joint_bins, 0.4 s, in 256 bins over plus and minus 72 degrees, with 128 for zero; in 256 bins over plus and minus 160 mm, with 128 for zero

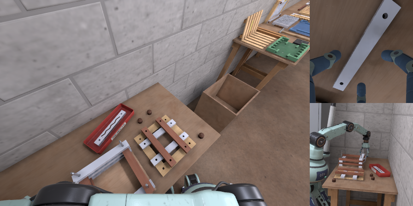R joints -80 64 46 -11 68 59, 92 683 60, 1 1 -100, 90 43 1, 79, tips 0 -48 147, 41 24 147, -41 24 146. Torso joints 242. Base. Head -13 53. Camera 47 194 681, 59 -13 -80, -22 -98 0

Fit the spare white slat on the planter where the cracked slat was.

128 130 128 128 127 129 102 128 138 128 120 123 128 136 123 128 128 128 128 128 128 128
